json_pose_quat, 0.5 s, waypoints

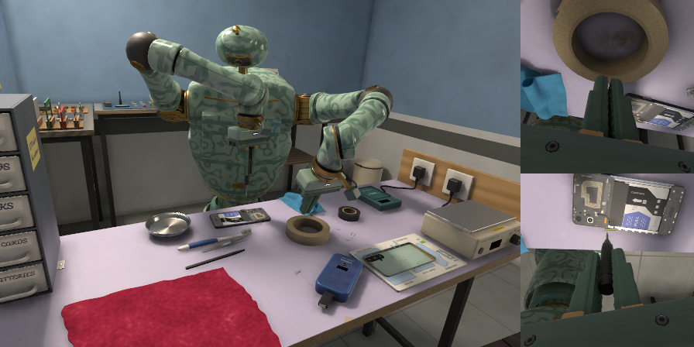R 463 11 131, 1 -1 -100, 61 -79 1, 11. L 573 157 70, -36 -17 -92, 40 -91 2, 2. Base. Camera 1282 -34 419, -94 9 -34, 8 100 5
{"right": {"position": [0.463, 0.011, 0.131], "rotation": [0.007, 0.947, 0.321, 0.002], "gripper": 0.011}, "left": {"position": [0.573, 0.157, 0.070], "rotation": [0.050, 0.959, 0.200, -0.196], "gripper": 0.002}, "base": [0.000, 0.000, 0.000]}

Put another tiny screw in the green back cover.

{"right": {"position": [0.472, -0.005, 0.131], "rotation": [0.003, 0.987, -0.163, 0.006], "gripper": 0.000}, "left": {"position": [0.635, 0.271, 0.066], "rotation": [0.018, 0.978, 0.203, -0.045], "gripper": 0.005}}
